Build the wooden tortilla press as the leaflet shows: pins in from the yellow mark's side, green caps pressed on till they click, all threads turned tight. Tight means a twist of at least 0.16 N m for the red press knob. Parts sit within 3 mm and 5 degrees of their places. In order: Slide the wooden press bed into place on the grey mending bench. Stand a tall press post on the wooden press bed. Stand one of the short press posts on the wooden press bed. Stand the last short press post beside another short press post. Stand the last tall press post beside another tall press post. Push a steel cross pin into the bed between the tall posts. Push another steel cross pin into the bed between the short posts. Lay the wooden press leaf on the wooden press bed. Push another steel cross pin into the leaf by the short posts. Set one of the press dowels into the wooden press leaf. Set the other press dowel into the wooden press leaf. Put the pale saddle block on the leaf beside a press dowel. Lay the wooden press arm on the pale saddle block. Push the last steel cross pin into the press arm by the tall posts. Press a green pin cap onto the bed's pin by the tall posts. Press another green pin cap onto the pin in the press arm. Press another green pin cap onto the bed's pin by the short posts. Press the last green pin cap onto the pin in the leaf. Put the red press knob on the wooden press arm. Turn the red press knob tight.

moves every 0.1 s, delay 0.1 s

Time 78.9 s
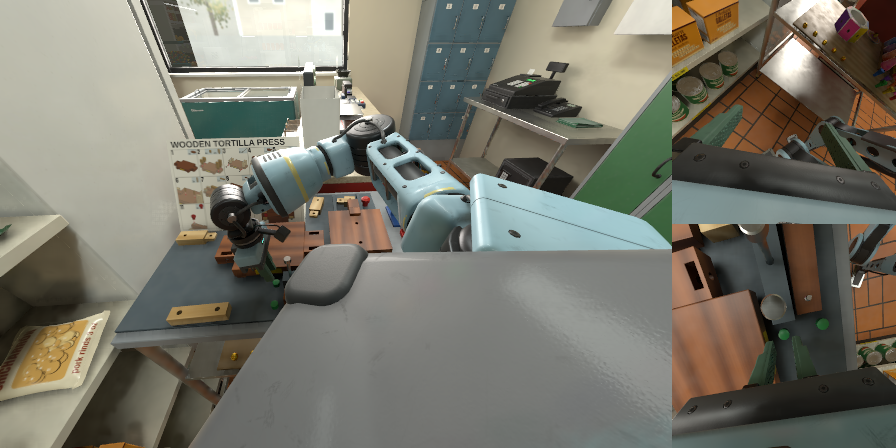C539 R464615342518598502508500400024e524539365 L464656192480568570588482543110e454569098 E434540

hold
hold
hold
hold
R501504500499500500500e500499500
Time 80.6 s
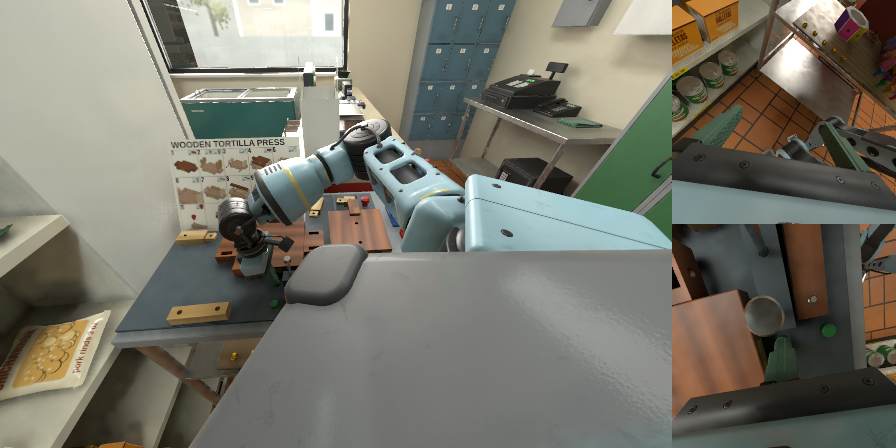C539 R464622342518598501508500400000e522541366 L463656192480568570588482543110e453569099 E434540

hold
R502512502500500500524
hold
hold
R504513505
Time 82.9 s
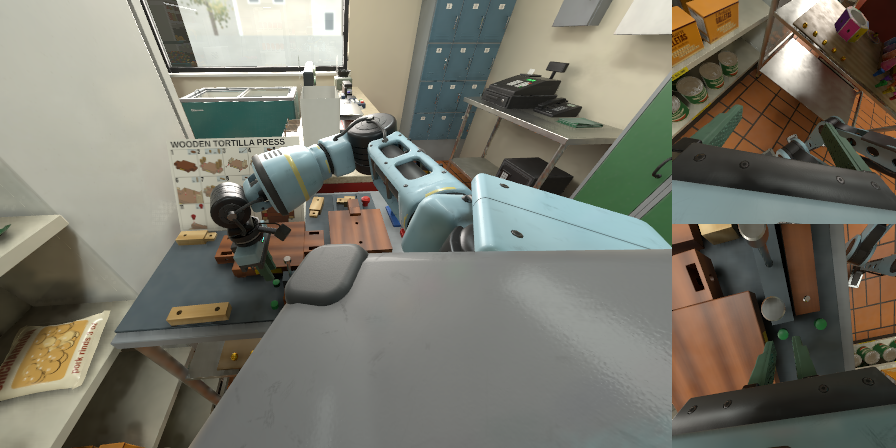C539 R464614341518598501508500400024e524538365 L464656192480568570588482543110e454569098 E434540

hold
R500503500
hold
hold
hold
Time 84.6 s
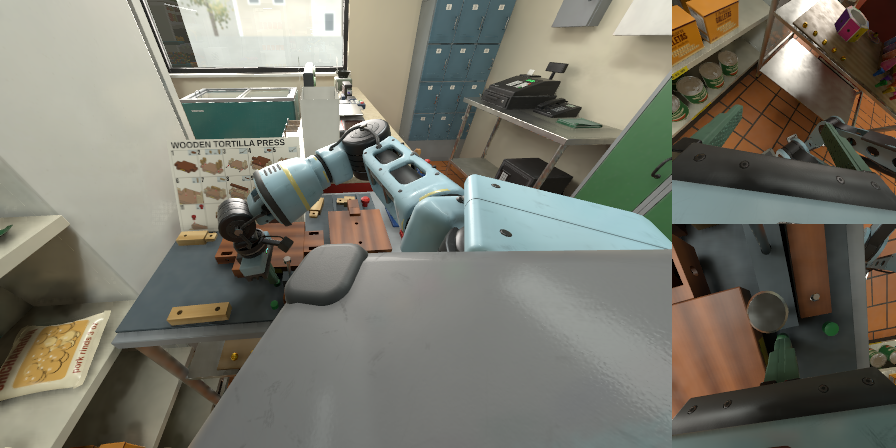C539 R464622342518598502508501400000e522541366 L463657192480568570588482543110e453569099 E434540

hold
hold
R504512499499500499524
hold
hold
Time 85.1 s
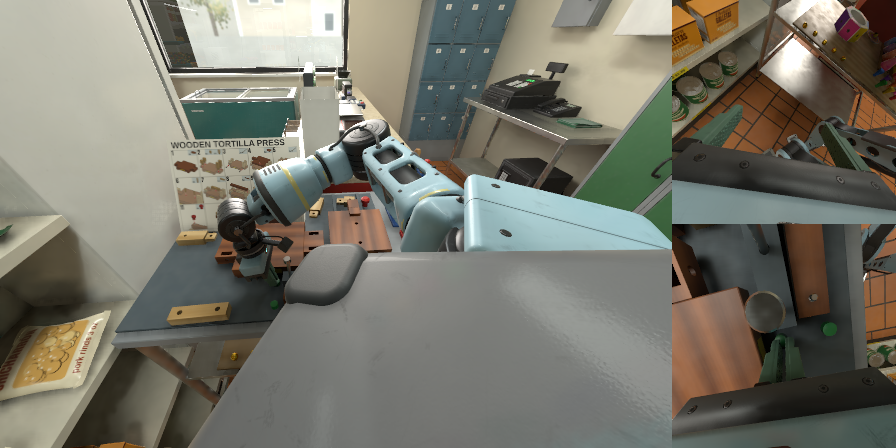C539 R463622341518598502509500400021e522541366 L463657192480568570588482543110e454569099 E434540

hold
R505511505499501499500
R504508505
R504502503
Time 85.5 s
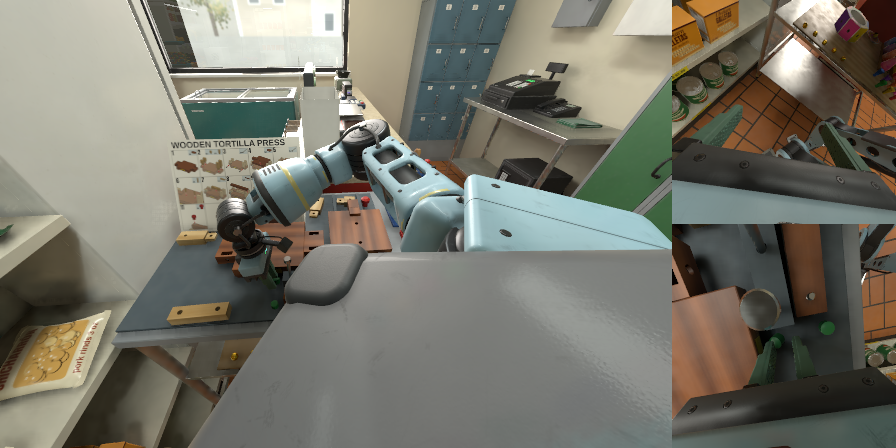C539 R463622342518598502508500400024e522541365 L463656192480568570588482543110e454569099 E434540

R503495501
R500487500500500500500
R498481500
R498483500
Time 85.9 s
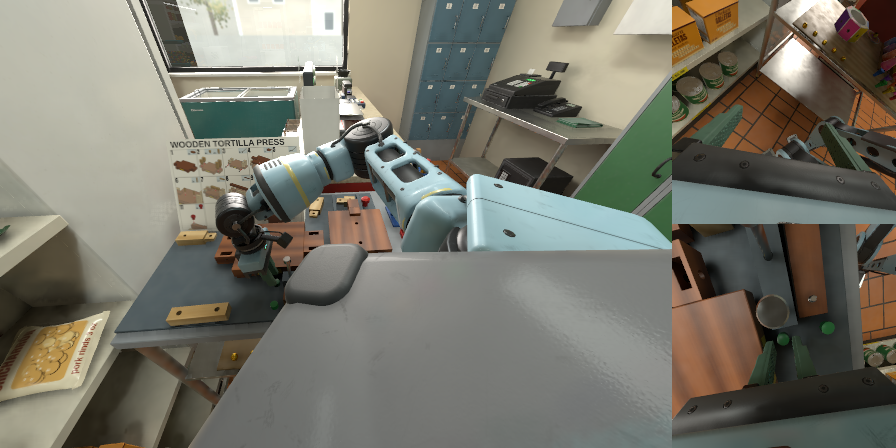C539 R464617342518598502508500400024e523539365 L463656192480568570588482543110e454569098 E434540

R498489500
R499494500
hold
hold
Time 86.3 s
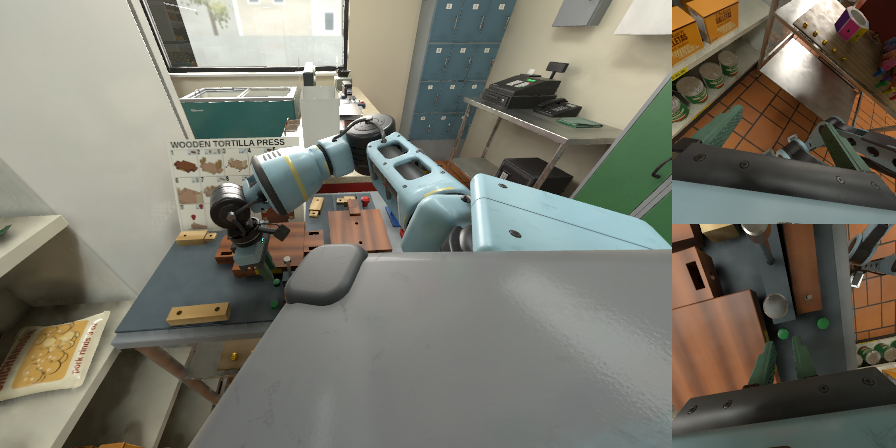C539 R463613342518598501508500400024e524538365 L463656192480568570588482543110e454569098 E434540

hold
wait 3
R501506501500500500497
R503510502
R503508501
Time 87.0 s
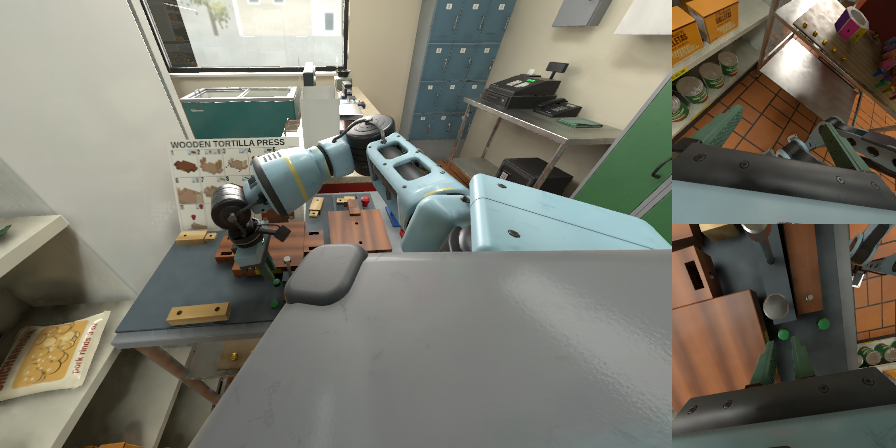C539 R464615342518598502508500400021e524539365 L463656192480568570588482543110e454569098 E434540

hold
hold
hold
hold
R500505500
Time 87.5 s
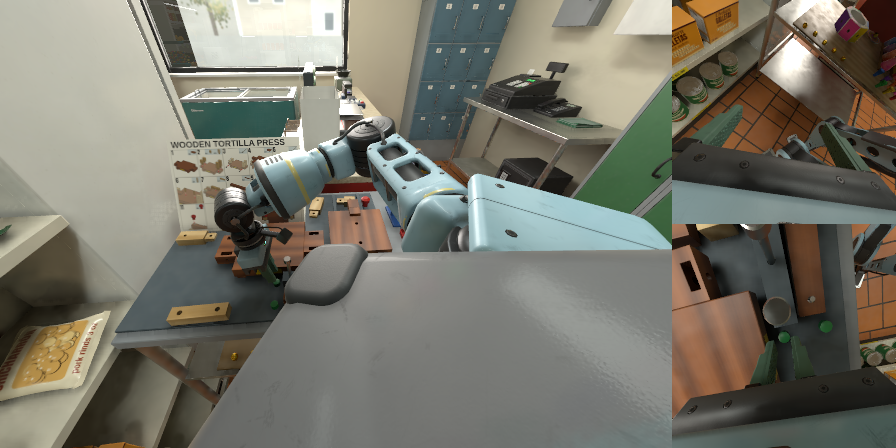C539 R464616342518598501508500400021e524539366 L463656192480568570588482543110e454569098 E434540

R501510500
R502515500
R502517500
R502515500e496503499
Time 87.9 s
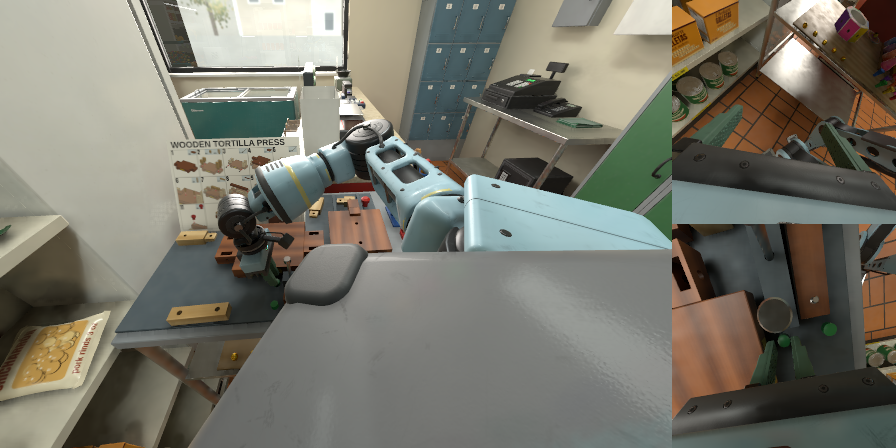C539 R465622342518598501508500400021e523542365 L463656192480568570588482543110e454569098 E434540

R501512500
R501513500499500499479
hold
hold
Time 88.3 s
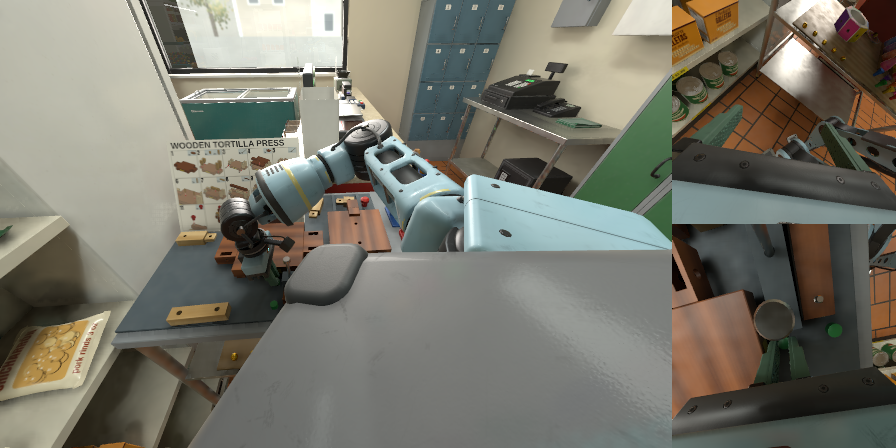C539 R463622343517599503508502400000e522541366 L463657192480568570588482543110e453569098 E434540

hold
hold
hold
R503513498498500499521
hold
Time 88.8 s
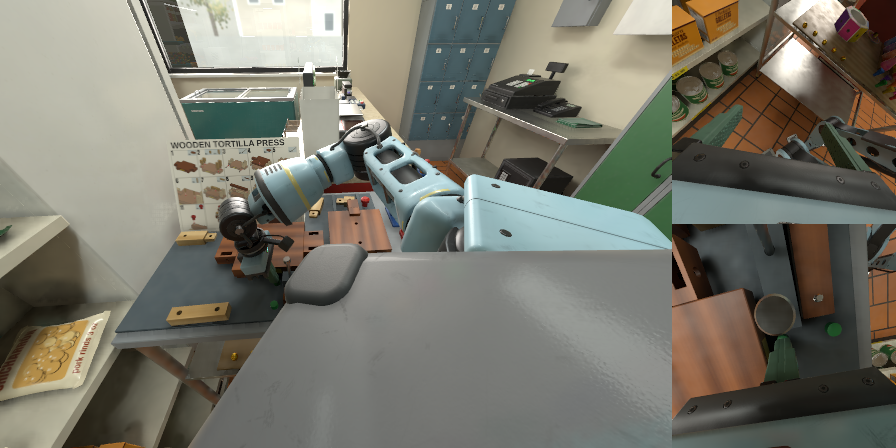C539 R464622343518598503508501400000e522541366 L463657192480568570588482543110e453569098 E434540

hold
hold
hold
hold
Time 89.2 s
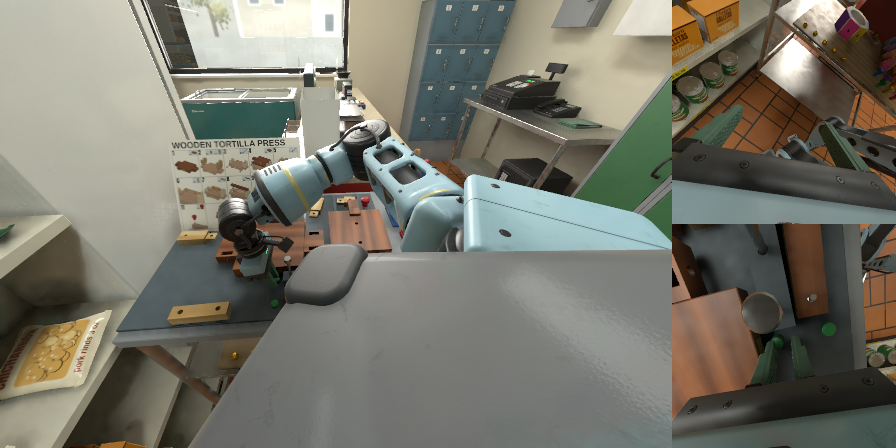C539 R464622342518598502508500400020e522541366 L463657192480568570588482543110e454569099 E434540

R504511503
R504508504
R503502504500500499500
R502494504
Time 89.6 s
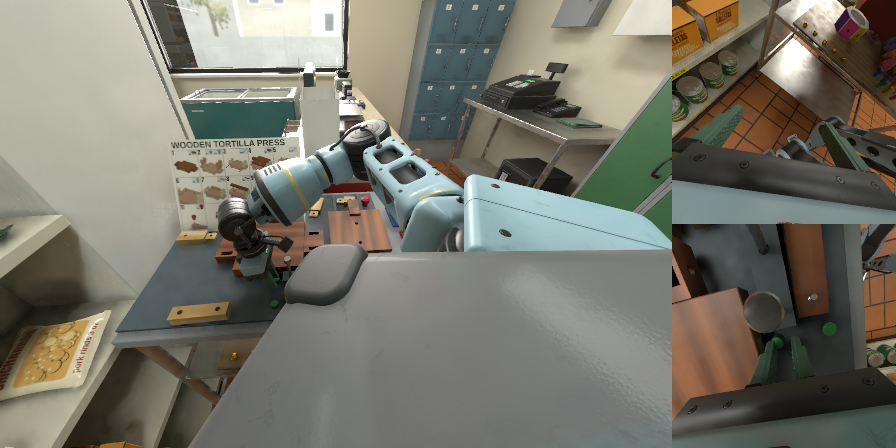C539 R464622342518598502508500400021e523541366 L464656192480568570588482543110e454569099 E434540

R501487502
R499481501501501500500
R498483500
R498488500
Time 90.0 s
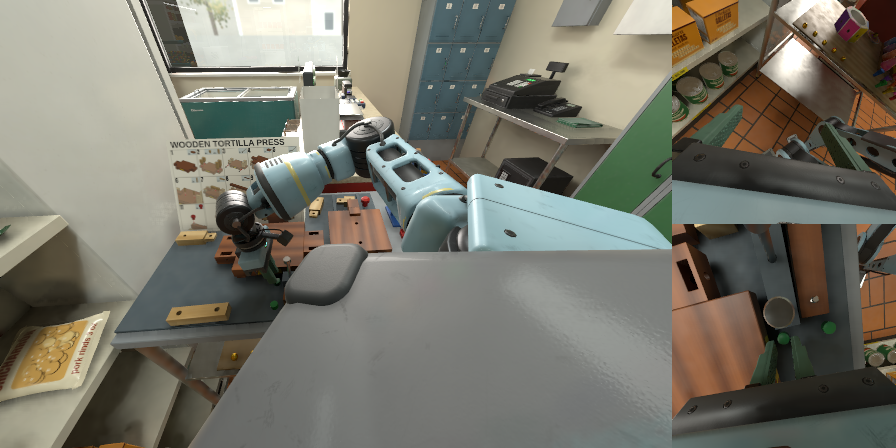C539 R464616343518598502508501400021e524539365 L463656192480568570588482543110e454569098 E434540

R499494501
hold
hold
hold
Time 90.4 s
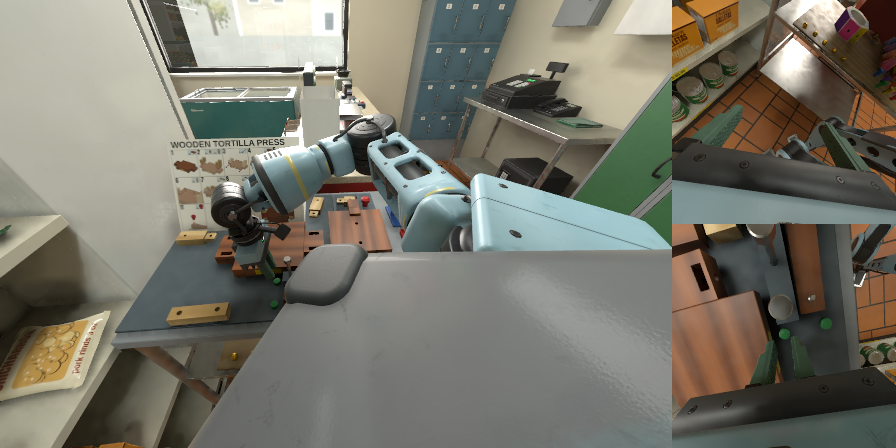C539 R463613343518598502508501400021e524538365 L463656192480568570588482543110e454569098 E434540

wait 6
R500502498
R500504497
R501508497
R501511498
R500511501
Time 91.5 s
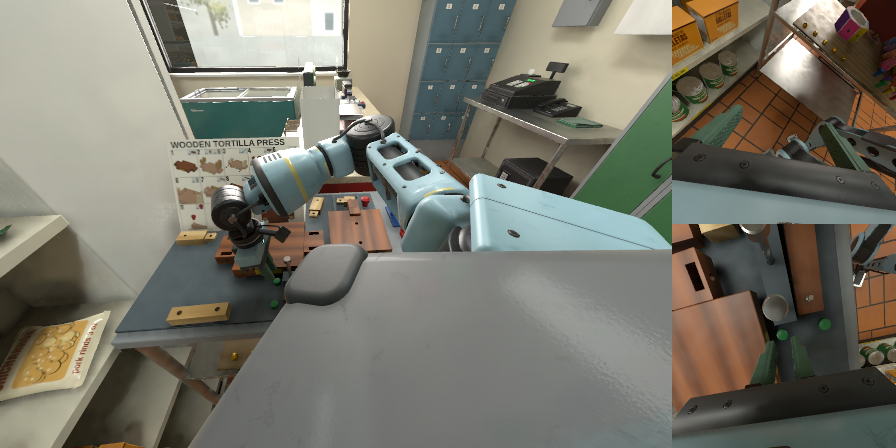C539 R464616342518598502508501400021e523539365 L463656192480568570588482543110e454569098 E434540

R499508504
R499504506
R500502507
R500501508
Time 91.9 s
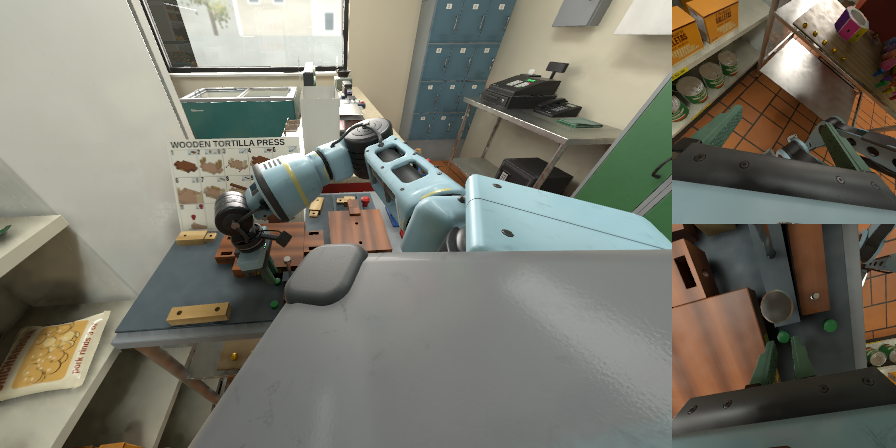C539 R463619343518598502508501400020e523540365 L463656192480568570588482543110e454569098 E434540

R499501511
R499501509
R500501507
hold
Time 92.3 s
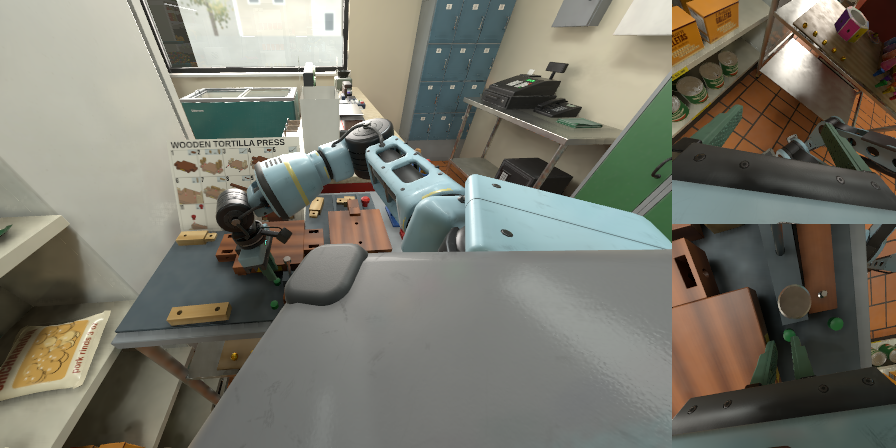C539 R463619345518598502508500400020e524540366 L463656192480568570588482543110e454569098 E434540

R500501504
R501499500
R502497496e500495500
R502495493
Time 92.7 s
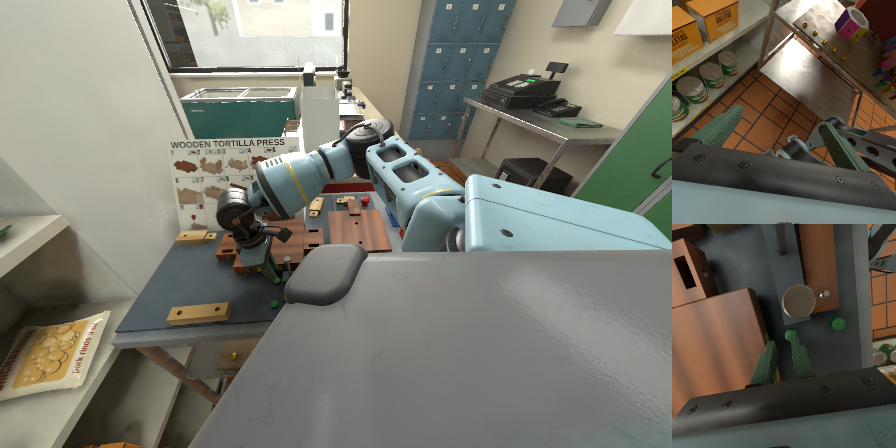C539 R463618345518598502508501400021e524540365 L463656192480568570588482543110e454569098 E434540

R501494492
R501497495
R500499498
hold
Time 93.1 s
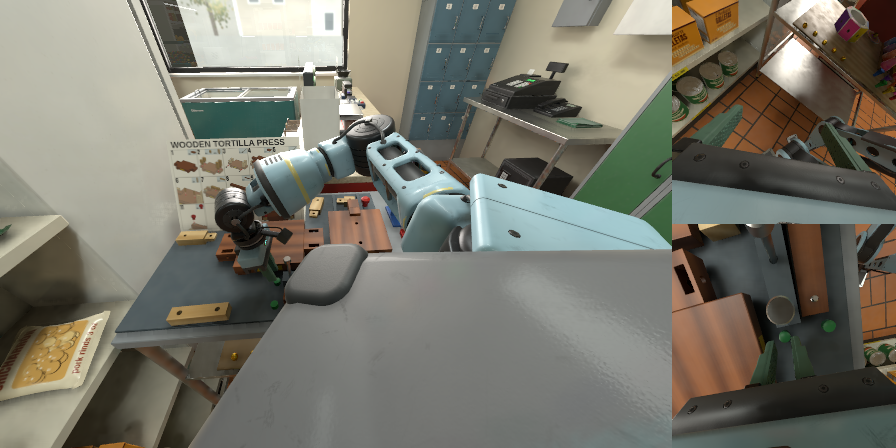C539 R464616343518598502507501400021e524539365 L463656192480568570588482543110e454569098 E434540

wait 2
R501504500
R502509500499499500500
R502514500
R502517500499500501503
